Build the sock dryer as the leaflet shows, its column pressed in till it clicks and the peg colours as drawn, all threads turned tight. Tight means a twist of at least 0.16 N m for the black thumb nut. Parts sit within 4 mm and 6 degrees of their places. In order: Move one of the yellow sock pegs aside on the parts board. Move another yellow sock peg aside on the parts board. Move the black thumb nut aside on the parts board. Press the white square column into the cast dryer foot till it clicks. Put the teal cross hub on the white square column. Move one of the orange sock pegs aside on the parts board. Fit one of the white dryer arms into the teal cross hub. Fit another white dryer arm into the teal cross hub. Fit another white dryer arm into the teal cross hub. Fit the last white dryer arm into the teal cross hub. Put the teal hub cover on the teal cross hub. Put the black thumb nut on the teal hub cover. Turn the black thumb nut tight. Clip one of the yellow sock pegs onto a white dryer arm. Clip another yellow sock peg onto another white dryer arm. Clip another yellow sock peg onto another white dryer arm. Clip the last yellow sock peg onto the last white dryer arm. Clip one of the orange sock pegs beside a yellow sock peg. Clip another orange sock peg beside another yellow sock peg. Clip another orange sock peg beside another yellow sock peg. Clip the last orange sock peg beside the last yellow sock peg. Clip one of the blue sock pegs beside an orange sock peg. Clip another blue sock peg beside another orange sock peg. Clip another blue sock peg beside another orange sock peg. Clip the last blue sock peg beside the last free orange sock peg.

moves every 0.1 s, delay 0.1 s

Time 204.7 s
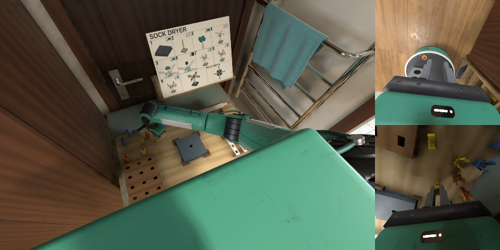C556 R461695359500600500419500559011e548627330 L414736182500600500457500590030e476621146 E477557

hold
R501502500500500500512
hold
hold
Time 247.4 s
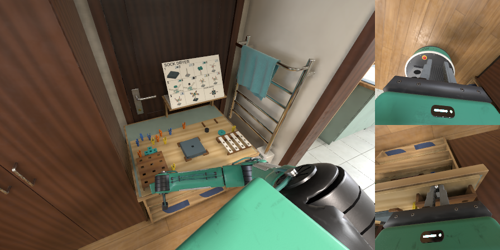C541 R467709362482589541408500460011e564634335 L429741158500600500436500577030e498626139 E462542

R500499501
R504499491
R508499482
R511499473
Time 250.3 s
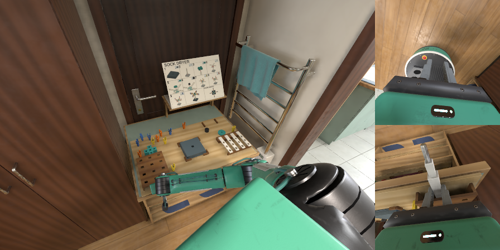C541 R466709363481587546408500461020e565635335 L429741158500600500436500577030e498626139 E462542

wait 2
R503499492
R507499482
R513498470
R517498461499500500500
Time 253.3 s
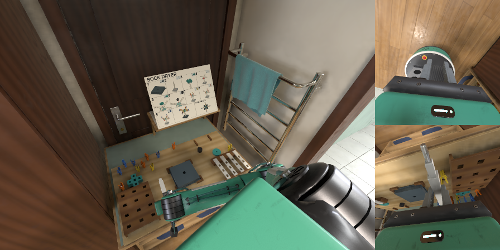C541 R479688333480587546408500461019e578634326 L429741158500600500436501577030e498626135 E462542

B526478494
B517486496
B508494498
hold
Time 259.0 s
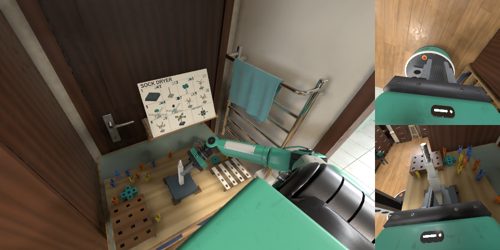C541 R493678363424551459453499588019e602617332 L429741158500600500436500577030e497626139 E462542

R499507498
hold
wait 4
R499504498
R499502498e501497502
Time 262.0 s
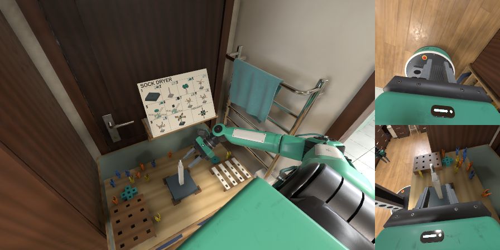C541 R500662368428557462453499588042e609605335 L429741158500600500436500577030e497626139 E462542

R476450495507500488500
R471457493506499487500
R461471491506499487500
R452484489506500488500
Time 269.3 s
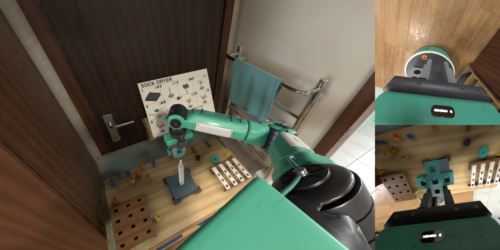C541 R492647367500600500588500547027e582607352 L429741158500600500436500577030e498626139 E462542

hold
hold
hold
R500499498
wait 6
R502499493
R506499487
R510499482501500500500
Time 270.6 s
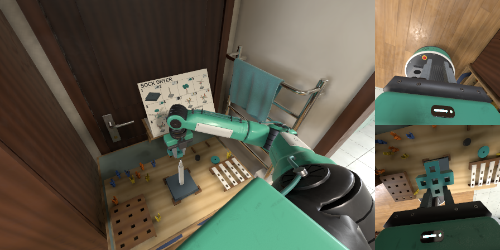C541 R493647366500600500588500547027e583607352 L429741158500600500436500577030e498626139 E462542

R512500478
R509501482501500500500
R506502488
R503503494
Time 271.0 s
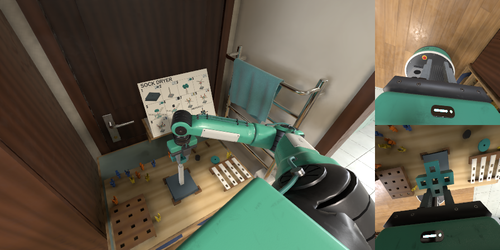C541 R497648359500600502588499547027e587606350 L429741158500600500436500577030e498626139 E462542

R501505497
R500506499
R500508499
R500512499
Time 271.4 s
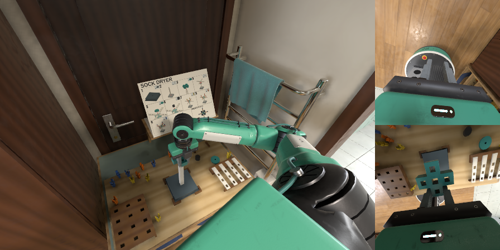C541 R498650358500600502588499547027e589607349 L429741158500600500436500577030e498626139 E462542

R499516499
R499519499
R500520498
R500518498
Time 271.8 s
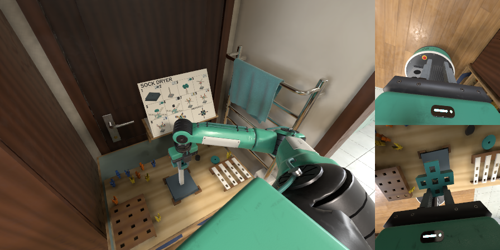C541 R497656358500600502588499547027e589609348 L429741158500600500436500577030e498626139 E462542

R500513499
R500506499
hold
hold
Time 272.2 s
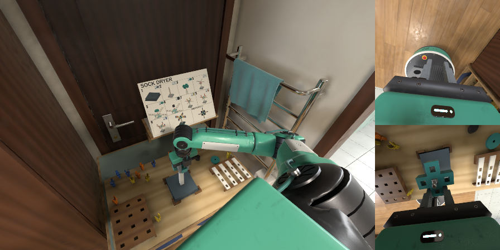C541 R497663358500600502588499547027e589611347 L429741158500600500436500577030e498626139 E462542

hold
R500501499500500500513
hold
R500500499
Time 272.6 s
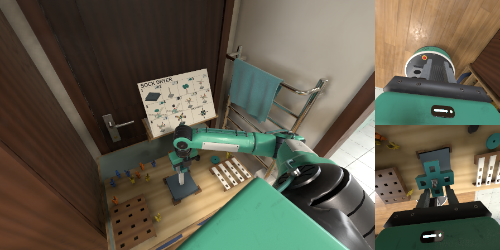C541 R497663358500600502588499547040e589611347 L429741158500600500436500577030e498626139 E462542

hold
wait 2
R500491499
R500481499
R500469499
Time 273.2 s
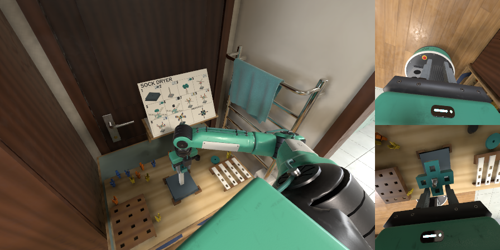C541 R497661358500600502588499547040e589610347 L429741158500600500436500577030e498626139 E462542

R498462501500500500496
R494465513501499500500
R489473525502498501500
R483480540502497502500
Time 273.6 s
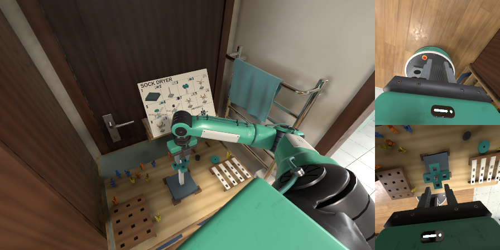C541 R496647362500600503588499548036e587607350 L429741158500600500436500577030e498626139 E462542

R478484552503497503500
R477489555504497503500
R478497553504497503500e475495512
R481514544504496503500
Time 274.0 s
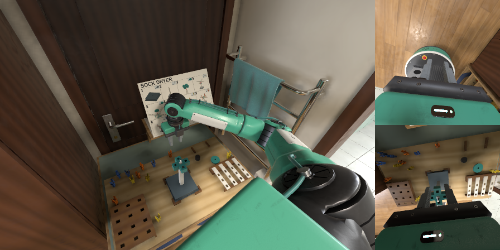C541 R487641383495600507586501552036e578605355 L429741158500600500436500577030e498626139 E462542

R485532535505496503500
R489549527505497503500
R491559523505497503500
R491563520505496503500
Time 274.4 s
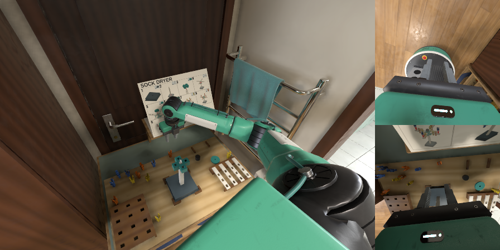C541 R481657398491599511583501556036e571607356 L429740158500600500436500577030e498626139 E462542

R491563520505496503500
R491559518505497503500
R492553516505497502500
R495539511504498502500
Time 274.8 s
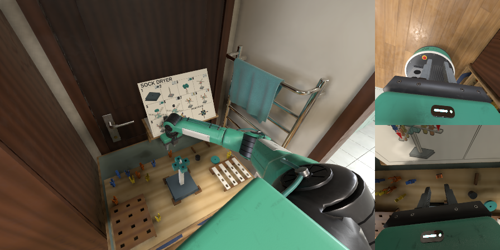C541 R477682407487598516580501560036e564616352 L429740158500600500436500577030e498626138 E462542

R497524506e491505497
R499511502
R500503500501499500500
hold
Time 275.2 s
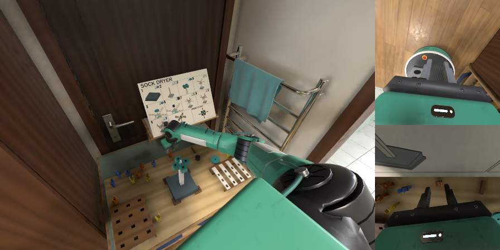C541 R475692410485597518579501562036e559619350 L429741158500600500436500577030e498626138 E462542

hold
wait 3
R500501499
R500504500
R500508501
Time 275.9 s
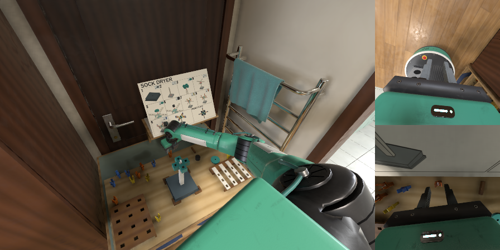C541 R476692410485597519578500562036e559619350 L429741158500600500436500577030e498626139 E462542

R500511502
R498517503501499500500
R497520503
R498513502
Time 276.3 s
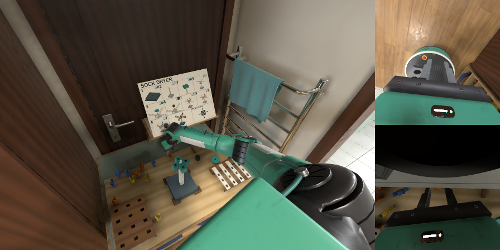C541 R475698412485597519578500563036e556621349 L429741158500600500436500577030e498626139 E462542

hold
hold
R500499498500500500480
hold
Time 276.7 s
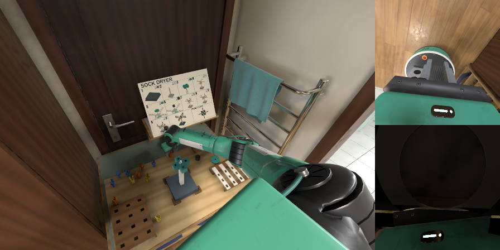C541 R475701413485597519578500563036e554622349 L429741158500600500436500577030e498626139 E462542

R499500499
hold
hold
R500499499500500500494
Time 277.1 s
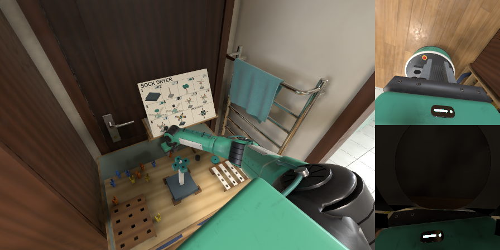C541 R475701412485597519578500563021e554622349 L429741158500600500436500577030e498626139 E462542

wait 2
R501493498
R502485497
R505474495
R507466493
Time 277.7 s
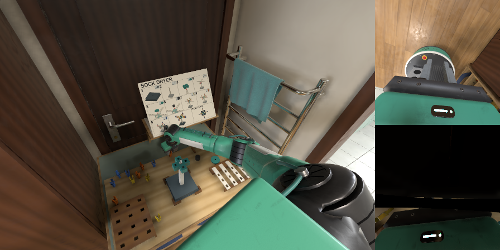C541 R475699412485597519578500563021e556621349 L429741158500600500436500577030e498626138 E462542

R511468493
R516477494
R526495497500501500500
R535510500
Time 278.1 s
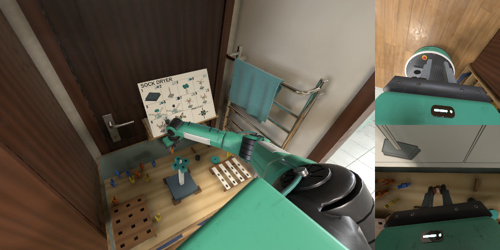C541 R480687410485597519578500563021e565617351 L429741158500600500436500577030e498626139 E462542

R541519502e529496494
R540520502
R531515501500501500500
R518508500
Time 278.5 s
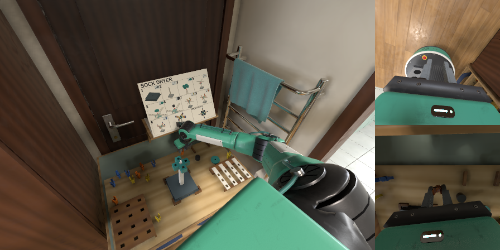C541 R495693410485597519578500562021e576616348 L429741158500600500436500577030e498626139 E462542

R507503500
hold
hold
hold
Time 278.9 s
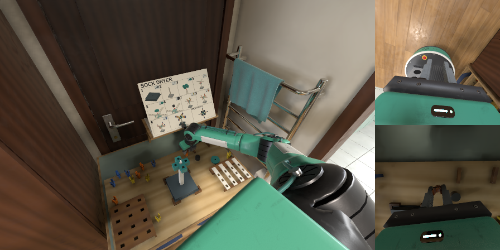C541 R500696411485597519579500562021e579616347 L429741158500600500436500577030e498626139 E462542

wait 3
R500501499
R500504499
R501509498
R501512498
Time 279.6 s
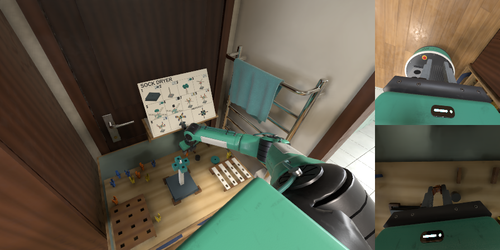C541 R500697411485597519579500562021e579616347 L429741158500600500436500577030e498626139 E462542

R500510499500499500500
R499506499
hold
hold
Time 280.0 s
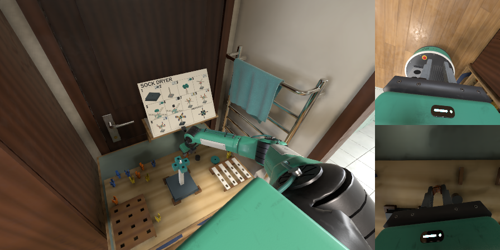C541 R500701411485597519578500562021e577618346 L429741158500600500436500577030e498626139 E462542

R500500499500500500510
R500500499499500500506
hold
hold
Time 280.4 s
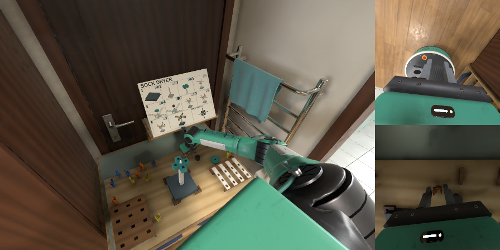C541 R500702411485597519578500562027e577618346 L429741158500600500436500577030e498626139 E462542

hold
hold
hold
R501493497
R502486496501500500508
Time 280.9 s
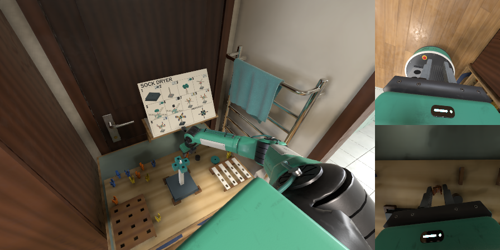C541 R500702411485597518578500562027e577618346 L429741158500600500436500577030e498626139 E462542

R506479495501497500500
R510477492501492498500
R518483492501481495500
R524493491502469493500
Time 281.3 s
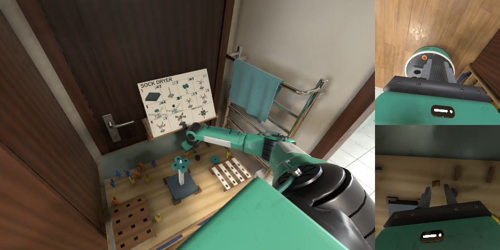C541 R504693408485597519572498569035e583614347 L429741158500600500436500577030e498626139 E462542

R530497490503460492500
R535499489503454491500
R537499489503452490500
R537499488503452491500
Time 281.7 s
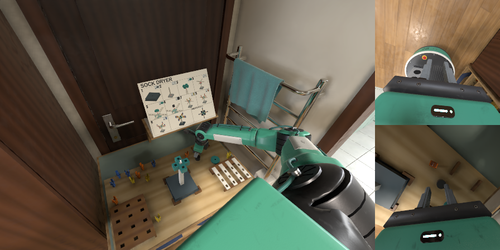C541 R515693405488598515528489595035e593606347 L429741158500600500436500577030e498626139 E462542

R536499488502451492500
R536499488502451492500
R536499489501451492500
R537499489501451493500
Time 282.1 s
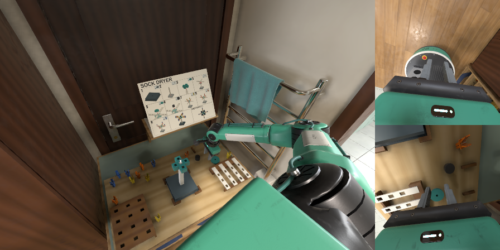C541 R533693400492599510448488584035e602597346 L429741158500600500436500577030e497626139 E462542

R536499489500451494500
R536499488500451494500
R536499489500451495500
R536499489499450495500
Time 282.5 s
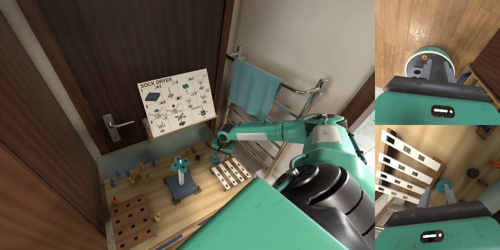C541 R549693396496600505404495528035e609589344 L429741158500600500436500577030e497626139 E462542

R533499490498454496500
R530499490498459497500
R523499493499469498500
R514499495499480499500
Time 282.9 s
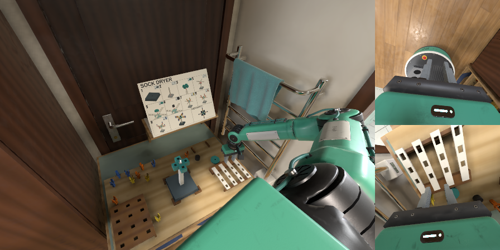C541 R563693392500600501407500464035e615582342 L429741158500600500436500577030e497626139 E462542

R506499497499491500500
hold
R499499500500500500500
R499499499
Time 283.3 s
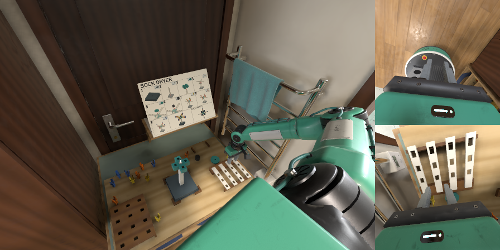C541 R565693391500600500412500453035e616580341 L429741158500600500436500577030e497626139 E462542

hold
hold
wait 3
R500502499
R500505498
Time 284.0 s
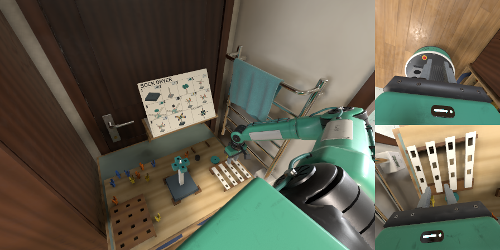C541 R565693391500600500412500453035e616580341 L429741158500600500436500577030e497626139 E462542

R500510497501499500500
R500516497e495507503
R499524497
R499528499
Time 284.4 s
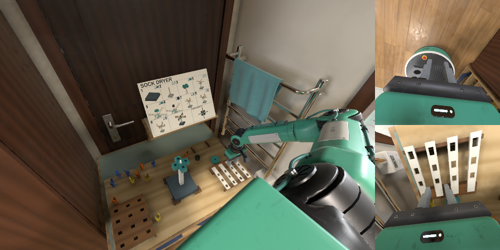C541 R565699391500600500412500452035e615582342 L429741158500600500436500577030e497626139 E462542

R499520499
R500507499
hold
R500498498500500500475
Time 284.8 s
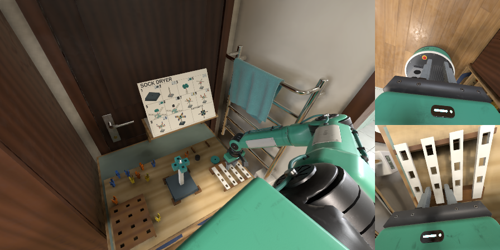C541 R565706390500600500412500452035e612588342 L429740158500600500436500577030e497626138 E462542

hold
R499499500
R499500500
hold
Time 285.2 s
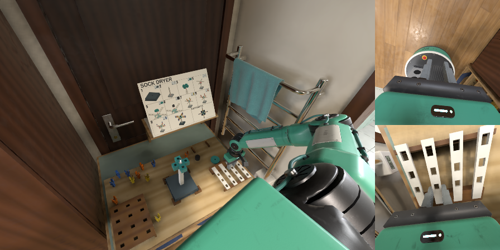C541 R565706390500600500412500452021e612588342 L429740158500600500436500577030e497626139 E462542

hold
R500493499
R499486499
R498475498
R495467496
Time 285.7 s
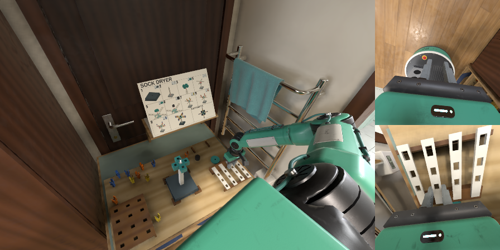C541 R565703390500600500412500452021e613586342 L429740158500600500436500577030e497626138 E462542

R486463491
R477463486
R469460481
R464456478
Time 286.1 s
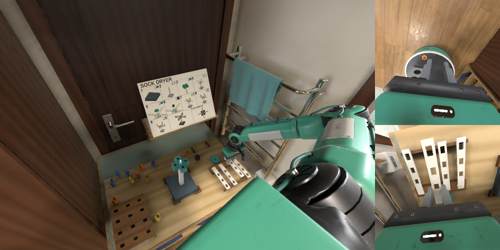C541 R561690388500600501412500452021e617578341 L429740158500600500436500577030e497626139 E462542

R462453477
R462453476
R461453476
R461454477
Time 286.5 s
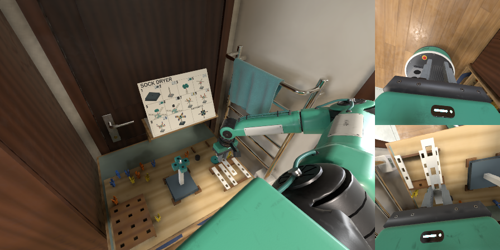C541 R544669378500600501412500452021e618573341 L429740158500600500436500577030e497626139 E462542

R459459476
R457466473
R453480470
R450490469e466530519
